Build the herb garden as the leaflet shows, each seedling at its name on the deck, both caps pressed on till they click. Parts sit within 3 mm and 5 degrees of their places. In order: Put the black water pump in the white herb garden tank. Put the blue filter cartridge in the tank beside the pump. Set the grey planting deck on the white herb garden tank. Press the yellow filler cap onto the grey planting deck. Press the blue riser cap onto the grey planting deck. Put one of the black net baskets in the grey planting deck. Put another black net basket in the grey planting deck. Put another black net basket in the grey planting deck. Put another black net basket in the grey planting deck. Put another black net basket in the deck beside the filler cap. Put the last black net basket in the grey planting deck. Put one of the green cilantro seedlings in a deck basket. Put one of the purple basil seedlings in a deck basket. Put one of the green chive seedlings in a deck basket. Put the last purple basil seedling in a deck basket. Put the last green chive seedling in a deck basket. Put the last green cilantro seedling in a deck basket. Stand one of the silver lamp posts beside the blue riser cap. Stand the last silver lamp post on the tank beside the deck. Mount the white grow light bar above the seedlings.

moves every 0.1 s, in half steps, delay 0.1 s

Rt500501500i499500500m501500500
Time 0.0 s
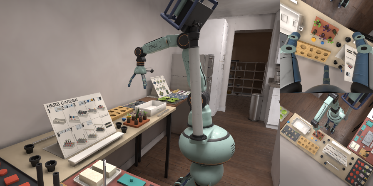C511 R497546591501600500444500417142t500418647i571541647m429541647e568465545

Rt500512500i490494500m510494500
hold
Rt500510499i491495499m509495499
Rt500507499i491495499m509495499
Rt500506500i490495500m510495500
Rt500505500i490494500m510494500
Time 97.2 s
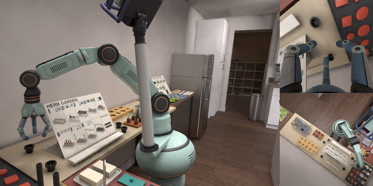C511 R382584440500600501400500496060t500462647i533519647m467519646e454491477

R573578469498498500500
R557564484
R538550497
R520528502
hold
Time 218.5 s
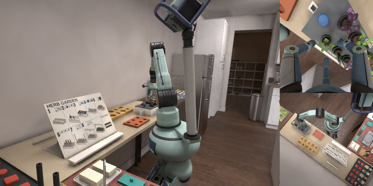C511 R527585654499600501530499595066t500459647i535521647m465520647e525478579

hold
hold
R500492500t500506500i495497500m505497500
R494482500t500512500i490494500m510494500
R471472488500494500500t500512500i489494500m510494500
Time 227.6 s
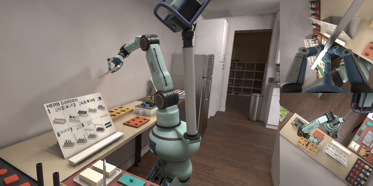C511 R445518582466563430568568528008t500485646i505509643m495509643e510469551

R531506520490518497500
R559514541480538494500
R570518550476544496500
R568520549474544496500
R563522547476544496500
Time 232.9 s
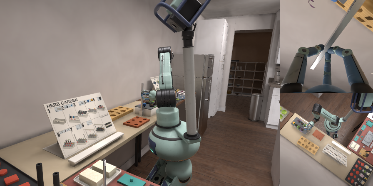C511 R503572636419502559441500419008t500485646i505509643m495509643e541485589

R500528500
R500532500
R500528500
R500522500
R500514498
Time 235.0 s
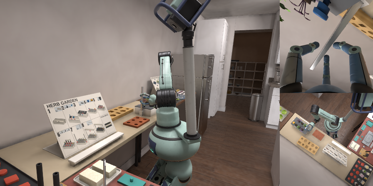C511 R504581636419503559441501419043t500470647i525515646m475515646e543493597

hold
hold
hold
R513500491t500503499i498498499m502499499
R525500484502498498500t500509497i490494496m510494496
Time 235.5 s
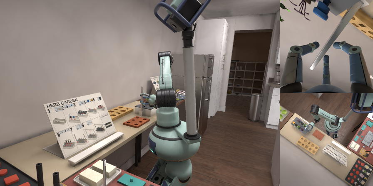C511 R504581636419503558442501419044t500470647i525515646m475515646e543493597

R532500480515490487500t500503499i497498499m504498499
R531498482528480476500t500508497i490494496m510494496
R531498484532476470500t500500501i500500501m500500501
R531498486535476469500t500505499i494496498m506496498
R531498488536474471500t500495503i507504504m493504504
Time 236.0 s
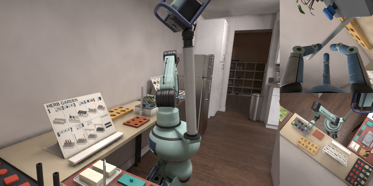C511 R512581630412507547456527414026t500478645i517510644m483510644e553491594

R533498489536474473500t500495502
R535500491536474473500m493504503
R533500494536474475500
R532500496538474475500
R532500498538474475500
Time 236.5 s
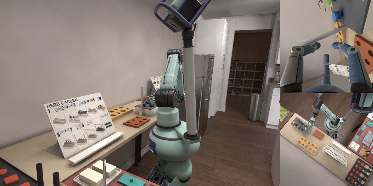C511 R521581627406517529488564424038t500473647i523513647m477513647e560488589

R532500502538472477500
R532500504538472479500
R532502506538472479500
R531502508538472479500
R529502512538472479500
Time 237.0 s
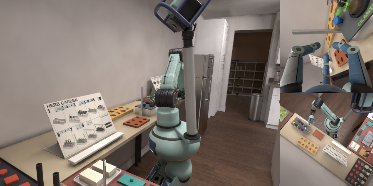C511 R530581628405530513521586454038t500473647i523514647m477513647e563487587

R527504514538472481500
R527504516539470483500
R525504516537468483500
R525504518537468483500
R523506520537470485500
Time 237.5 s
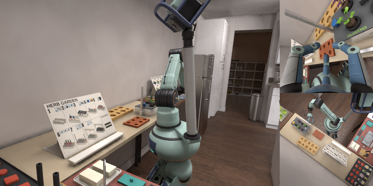C511 R538583631410544499544590497038t500473647i523514647m477513647e563487587

R523506520537468485500
R522506522535466485500
R522506524535466485500
R518506521533468485500
R511504511521482492500
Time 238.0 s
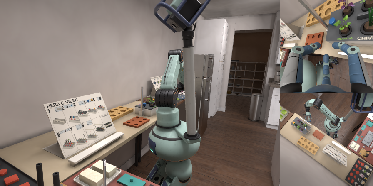C511 R544585637419558490549577541038t500473647i523514647m477513647e562489590

R504500504508494497500
hold
hold
R507504511514486495500
R515508519529470488500
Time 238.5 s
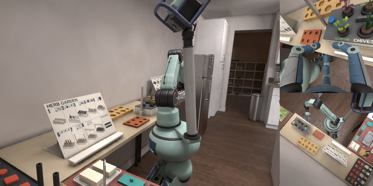C511 R545585638422561489549571551038t500473647i523514647m477513647e561489590

R518508525533462487500
R516508525533462487500
R514508525533462487500
R514508525533462487500
R514510525531462486500
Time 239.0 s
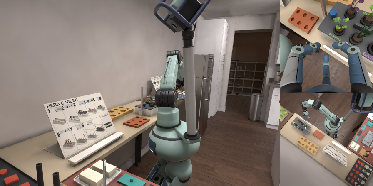C511 R550588645435574485531545584038t500473647i523514647m477513647e559490592

R512512525531462486500
R510512527531460486500
R510510527529460486500
R508512525529458486500
R508514525527458486500
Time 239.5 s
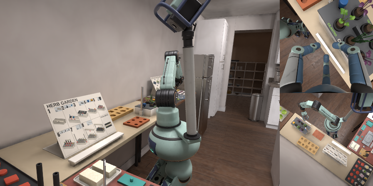C511 R554591652450586486499516599038t500473647i524514647m477513647e556491594

R508516525527458484500
R504518522525458484500
R502518522525458484500
R502520522525458484500
R501522518523456484500
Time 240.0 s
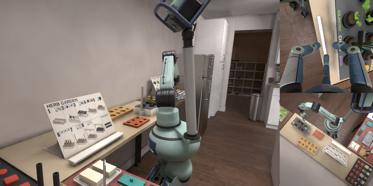C511 R556597659468594492460494591038t500473647i524514647m477513647e551492595

R501524516521456484500
R499526514521456484500
R499528510521456482500
R497530508519456481500
R496528506517458481500
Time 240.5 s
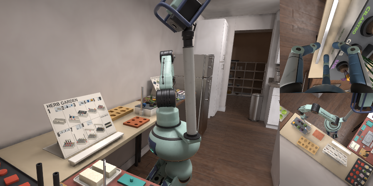C511 R557604663484599501425487565038t500473647i524514647m477513647e546491595

R498518502511474489500
R498506500504492496500
hold
hold
hold
R500522496
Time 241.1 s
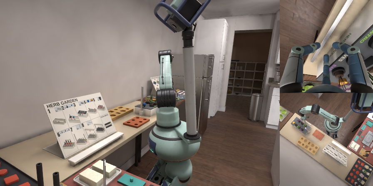C511 R556607663491599505415489551038t500473647i524514647m477513647e543490595

R500544494
R498552498
R496546502
R496530500
hold
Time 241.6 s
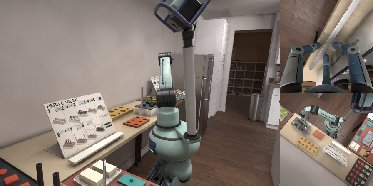C511 R556617663490599505415489551038t500473647i524514647m477513647e544495599

hold
R500500500
Rt500505500i495497500m505497500
hold
Rt500505500i495497500m505497500
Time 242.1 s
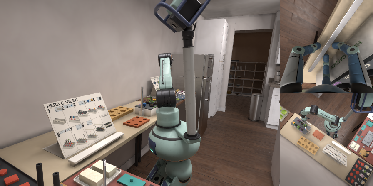C511 R556618663491599505415489551034t500476647i522512647m479512647e544496600

Rt500505500i495497500m505497500
Rt500505500i495497500m505497500
Rt500505500i495497500m505497500
Rt500500499i494497499m506497499
Rt500500499i494496499m506496499
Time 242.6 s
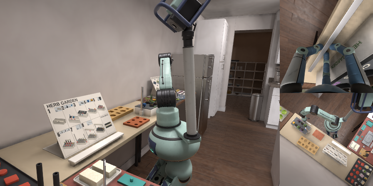C511 R556618663491599505415489551020t500481647i515509648m485509648e544496600

Ri494496499m506496499
Rt500501500i495496500m500499500
Rt500501500i495496500
Ri494496499
Rt500506498i493495496m507495497
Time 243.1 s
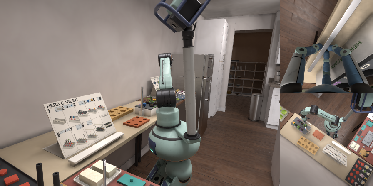C511 R556618663491599505415489551015t500479647i509506648m488507647e544496600

Rt500516493i481488486m520488488
Rt500526486i472482475m529483477
Rt500529483i471481472m528482475
R500496500i471481472m529482474
R500480500
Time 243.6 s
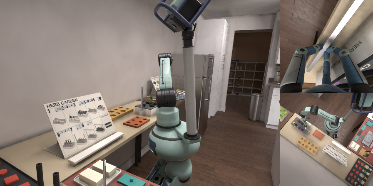C511 R556618663490599505415489551006t500481646i504505645m494505645e544496600

R500460500500502502500
R502434502497512516500
R506412502494522532500
R508406505491528539500
R507408509489530541500
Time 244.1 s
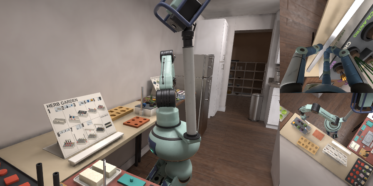C511 R556602663476597504424479561006t500481646i504505645m494505645e547491595

R509408513491530543500
R509412515491528543500
R510414521491530543500
R512420525491530543500
R511426533491528543500
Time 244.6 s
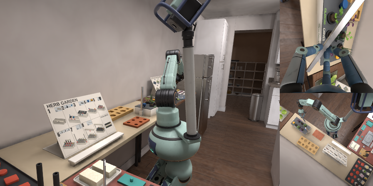C511 R557578667443582508456462581006t500481646i504505645m494505645e557490592

R511430541491530543500
R510442551491530543500
R509454559491530543500
R507468565491530543500
R503478568491532543500
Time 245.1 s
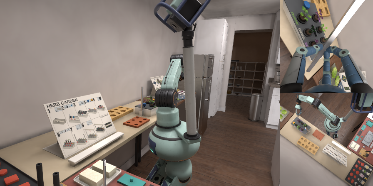C511 R559561681420556521496461592006t500481646i504505645m494505645e567497595

R498488572493532544500
R496498572493530542500
R492504572491532541500
R491508569491532541500
R491516567493532544500
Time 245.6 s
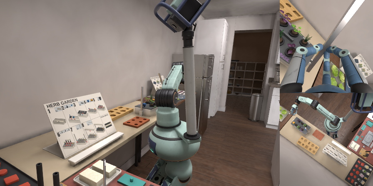C511 R557558701413527541535475590006t500481646i504505645m494505645e572511603

R491522565493532544500
R492532554491532541500
R495538536493528534500
R497528518496518522500
R500512506
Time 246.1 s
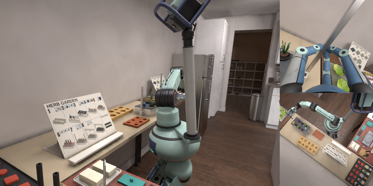C511 R555565715422501562562499578006t500481646i504505645m494505645e571521608

hold
hold
hold
R498520504502490498500
R496542506502482496500
R498552504
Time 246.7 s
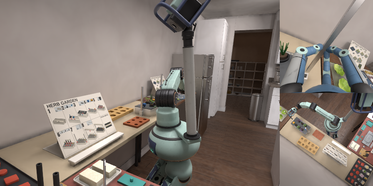C511 R555567715421500561561499579006t500481646i504505645m494505645e571524610

R498546500502496498500
R498526498
R500508500500500500500
hold
R500500500
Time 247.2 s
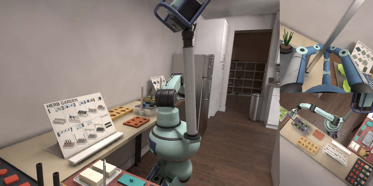C511 R555576716417501556556497583006t500481646i504505645m494505645e572534612

hold
hold
R500502500500498502500
R500504500
R500506500
R500508500
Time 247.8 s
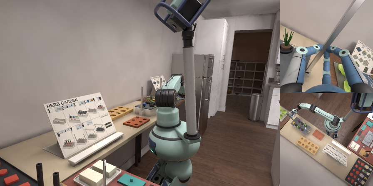C511 R555577716417500556556498583006t500481646i504505645m494505645e573535612

R500514500
R500516500
R500510500
R500504500
hold
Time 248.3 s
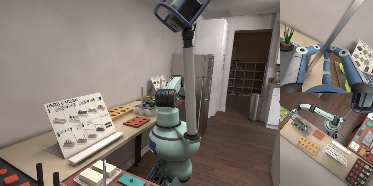C511 R555580716417500556556498583006t500481646i504505645m494505645e573538613

hold
hold
R500510500500498500500
R500520502
R500528502
R500530500
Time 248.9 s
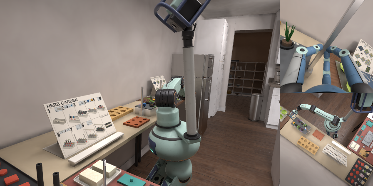C511 R555582716416500555555497584006t500481646i504505645m494505645e573540613

R500528500
R500522500
R500514500
R500506500
R500504500498500500500
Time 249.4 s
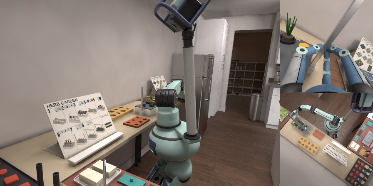C511 R555588716416500555555497584006t500481646i504505645m494505645e574546614

hold
hold
R500502502500494500500
R500502502500488500500
hold
R500502500500496500500
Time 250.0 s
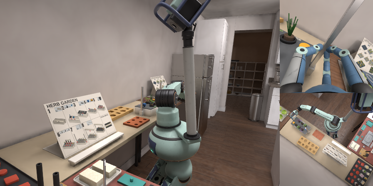C511 R555588716414500551551498586006t500481646i504505645m494505645e575550614

hold
R500502500
hold
hold
Rt500515493i484489488m516490489
Rt500499500i499500500m501500500
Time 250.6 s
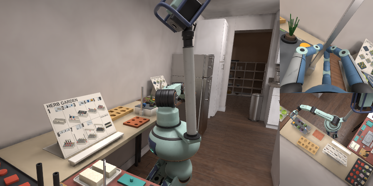C511 R555588716413500550550498587006t500481646i504505646m494505645e575552614

Rt500498500i502501500m498501500
Rt500496500i503502500m497502500
Rt500491500i513507500m488506500
Rt500485499i518509500m484508500
Rt500491500i516507501m486507501
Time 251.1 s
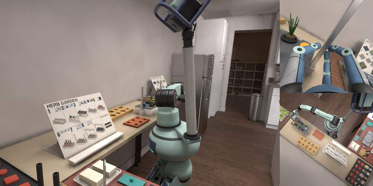C511 R555588716413500550550498587024t500473647i512510646m486509646e575552614

Rt500500499i510504500m491504501
Rt500504500
hold
Ri501500500
hold
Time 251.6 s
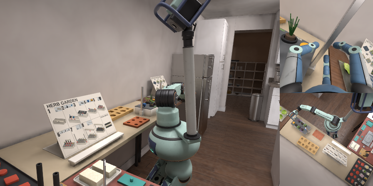C511 R555588716413500550550498587043t500469646i525515646m475514646e575552614

hold
hold
R524496480503494490500t500488500i511506500m489507500
R545488457506486478500t500482500i516509500m483510500
R546470429506478468500t500485500m486508500
R531454406509472463500
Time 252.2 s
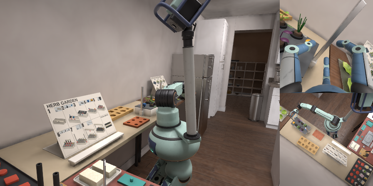C511 R561587710411508544543490590070t500456647i536521647m463521647e578550612

R502444394509472463500
R476442390509470461500
R454444388507470460500
R442450393507472462500
R430454396507472464500
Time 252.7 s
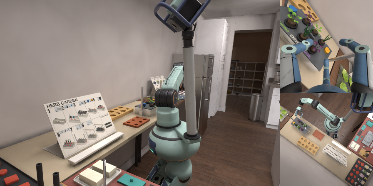C511 R557573680410537524514472595080t500452647i541524646m459524647e575512602

R421460400507472466500
R417468403507474466500
R413472401506476468500
R411476403504476470500
R409480405504476470500
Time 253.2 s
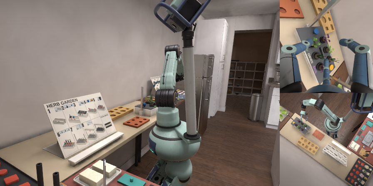C511 R535565652421561509484465592080t500452647i541524646m459524647e554482584

R407484407506478470500
R405486404506480472500
R405490404504480474500
R407496405504480476500
R407500405504482476500
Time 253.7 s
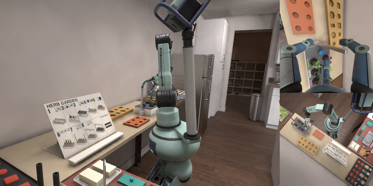C511 R511562626439579500458468585080t500452647i541524646m459524647e533467558

R407500403506484476500
R409502403506484478500
R413508403504484480500
R413510401503484482500
R414512399503486482500
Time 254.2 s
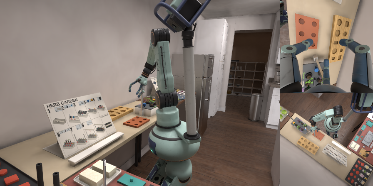C511 R487564599458591497439475575080t500452647i541524646m459524647e525462531

R417514399503486482500
R418518395501486484500
R422522394501488486500
R426524394501490486500
R430524392501490486500
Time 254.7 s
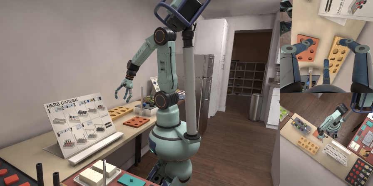C511 R465569571474597497427483566080t500452647i541524646m459524647e530462519

R432528390501490488500
R437532387501490488500
R443534381501490488500
R447536382501490490500
R453538378501492490500
